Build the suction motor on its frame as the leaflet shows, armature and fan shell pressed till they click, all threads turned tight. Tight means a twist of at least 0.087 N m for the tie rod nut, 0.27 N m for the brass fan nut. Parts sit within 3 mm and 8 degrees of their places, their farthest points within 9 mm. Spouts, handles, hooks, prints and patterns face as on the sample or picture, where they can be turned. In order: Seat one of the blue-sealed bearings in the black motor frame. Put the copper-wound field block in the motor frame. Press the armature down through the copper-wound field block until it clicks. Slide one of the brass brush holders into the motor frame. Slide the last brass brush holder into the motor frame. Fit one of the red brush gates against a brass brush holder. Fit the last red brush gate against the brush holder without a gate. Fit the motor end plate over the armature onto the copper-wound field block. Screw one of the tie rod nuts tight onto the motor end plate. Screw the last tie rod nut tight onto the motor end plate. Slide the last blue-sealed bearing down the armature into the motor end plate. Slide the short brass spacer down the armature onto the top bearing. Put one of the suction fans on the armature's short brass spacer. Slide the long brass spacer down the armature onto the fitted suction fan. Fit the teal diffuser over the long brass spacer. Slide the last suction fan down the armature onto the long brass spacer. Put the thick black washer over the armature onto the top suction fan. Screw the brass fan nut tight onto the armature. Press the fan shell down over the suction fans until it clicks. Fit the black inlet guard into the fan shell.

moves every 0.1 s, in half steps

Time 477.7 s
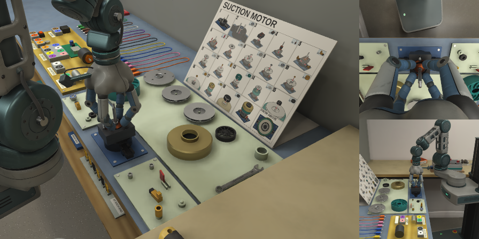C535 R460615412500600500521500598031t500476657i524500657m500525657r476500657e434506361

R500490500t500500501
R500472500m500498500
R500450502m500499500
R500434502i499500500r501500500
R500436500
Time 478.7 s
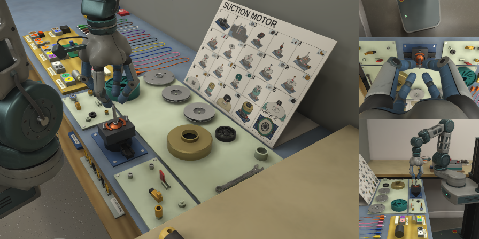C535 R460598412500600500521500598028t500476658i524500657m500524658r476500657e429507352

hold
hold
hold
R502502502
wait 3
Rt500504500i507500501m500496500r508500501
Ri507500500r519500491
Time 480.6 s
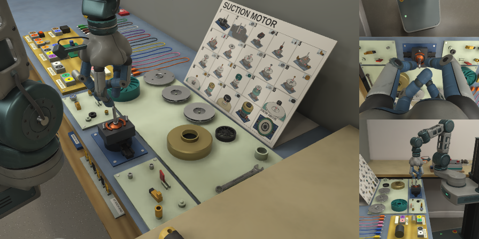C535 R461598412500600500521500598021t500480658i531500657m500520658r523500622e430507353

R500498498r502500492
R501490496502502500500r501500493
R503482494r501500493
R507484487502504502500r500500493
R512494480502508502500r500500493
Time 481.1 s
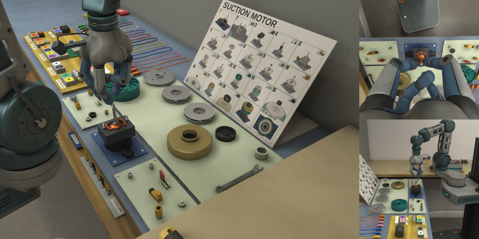C535 R462595410499600501523499597021t500480658i531500657m500520658r524500611e428507351

R524510462504516503500r500500493
R533524443505522505500r500500493
R545534425507530507500r500500493e494496480
R551540414506534509500r499500493
R555542407508536510500r499500494
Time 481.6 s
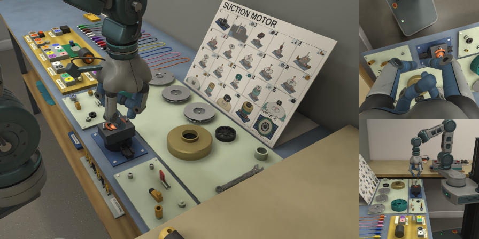C535 R471602395494600506544497590021t500480658i531500657m500520658r524500602e427506347

R554544409508536510500
R554542409506536509500
R554542409504536511500
R551540416504532511500
R545536425504528509500
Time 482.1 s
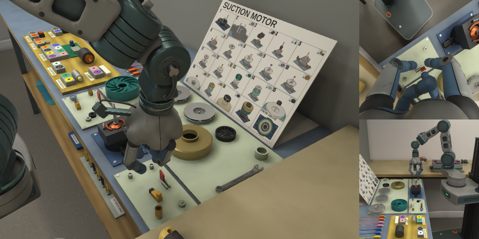C535 R485613372487598515570498571021t500480658i531500657m500520658r524500598e437508344

R533526443503522507500
R521516463501514504500
R512508482500508502500
R503502494
hold
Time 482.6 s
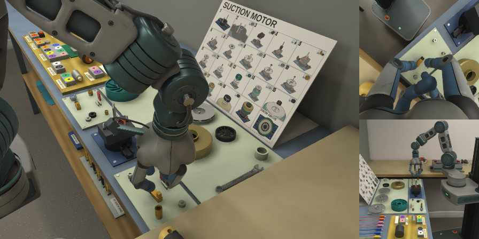C535 R490617362485597518578500562021t500480658i531500657m500520658r524500598e444510342

hold
hold
Ri491500501
Ri488500499
Ri481500492
Ri481500491
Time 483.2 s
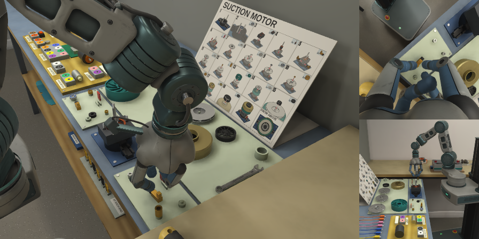C535 R490617363485597518578500562021t500480658i520500656m500520658r524500598e444510342

Ri482500490
Ri483500489
Ri484500488
Ri485500487
Ri486500486
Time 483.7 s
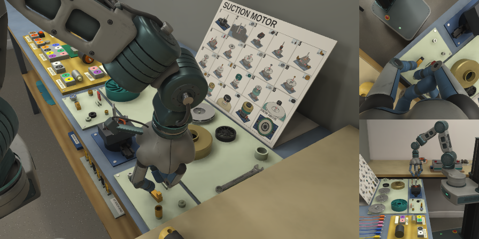C535 R490617363485597518578500562021t500480658i494500639m500520658r524500598e444510342

Ri487500486
hold
hold
R500512500i496500495
R500524498498502498500
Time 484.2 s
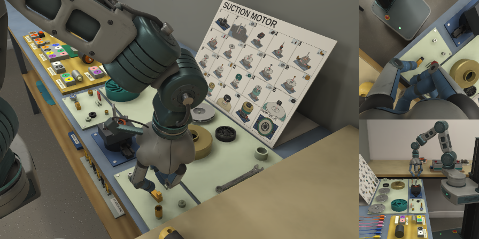C535 R490618363485597518578500562021t500480658i485500629m500520658r523500597e444510342

R500528498
R500526500498502500500
R500522500500502500500
R500518500
R500516498
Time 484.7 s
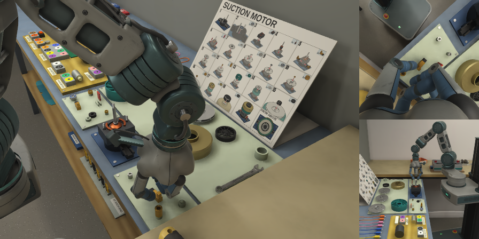C535 R490624363486597518579500561021t500480658i485500628m500520658r523500597e448511342

R500516500
R500512500
hold
hold
hold
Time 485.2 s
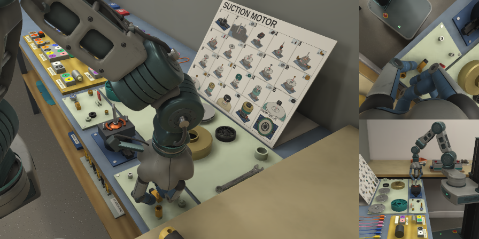C535 R490627362486597518579500561021t500480658i485500628m500520658r523500597e450512342

Rt500510500m500492500
hold
Rm500491500
Rm500492499
Rt500503499m500490497
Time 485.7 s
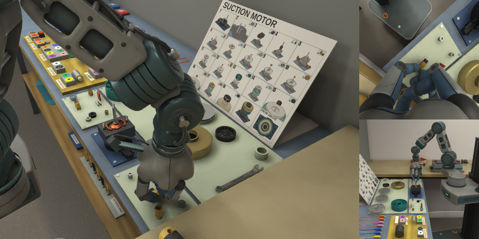C535 R490627362487597518579500561005t500489658i485500628m500512658r523500597e449512342

Rt500504498m500486494
Rt500506497m500484492
Rt500508496m500482490
Rt500511495m500482489
Rt500513494
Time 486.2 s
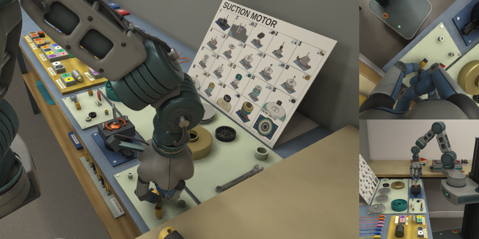C535 R490627362486597518579500561002t500488659i485500628m500510658r523500597e449512342

hold
hold
R500484502
R497468506
R490462522500502500500
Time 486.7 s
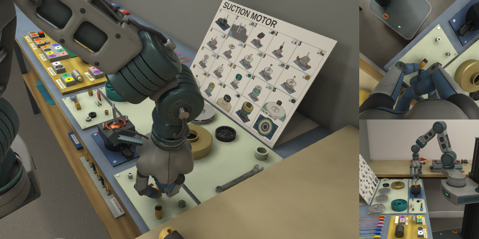C535 R490623363487597518579500561002t500489659i485500628m500510658r523500597e447511342

R478468541
R465476567500504500500
R451484586500506500500e465490522
R445490597500508500500e469492523
R445492597500508500500
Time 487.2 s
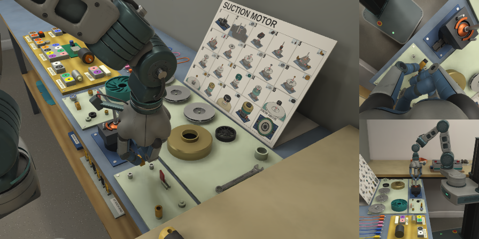C535 R478618383488598518583500556002t500489659i485500628m500510658r523500597e438508347

R450498588
R459506576502504502500
R475520546e511504514
R488528518e519508508
R498520502e514506503
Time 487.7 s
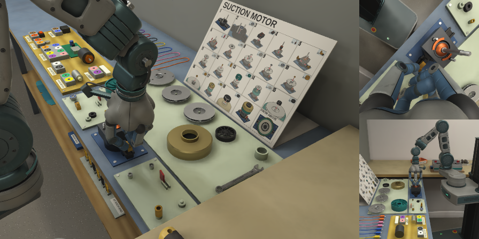C535 R471622397488597518584500554002t500489659i485500628m500510658r523500597e438508353

Re504500499
hold
hold
R500500500
R498502500
R498504500499498504500
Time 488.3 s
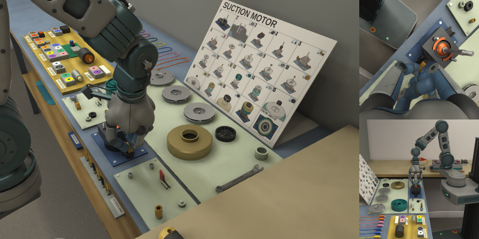C535 R471622397488597519584500554002t500489659i485500628m500510658r523500597e439508353

R500506502
R501508504
R499508504
R500506502
R500506502
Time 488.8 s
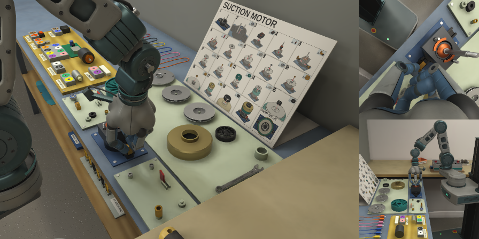C535 R471624397486597518583502555002t500489659i485500628m500510658r523500597e441509355

R500508500
hold
hold
hold
Rt500486500m500509501
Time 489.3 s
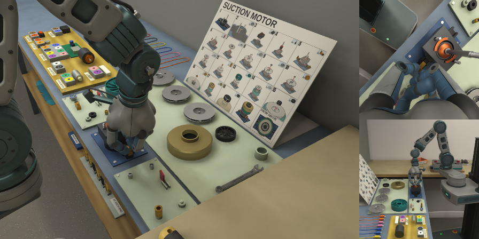C535 R471625397486597518583502555002t500489659i485500628m500510658r523500597e442509355

Rt500488498m500509500
Rt500488498
Rt500495499m500507500
Rt500502501m500502500
Rt500505501m500499500
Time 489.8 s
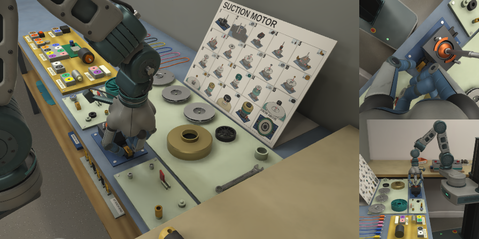C535 R471625397486597518583502555024t500476657i485500628m500519658r523500597e442509355

hold
Rt500503500
hold
Rt500501500
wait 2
R503500493500500498500
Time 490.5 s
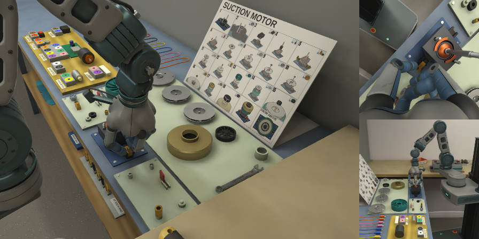C535 R471625397486597518583502555017t500482658i485500628m500518658r523500597e442509355

R507500485
R507500483500502498500
R507500485
R504500491498502498500
hold
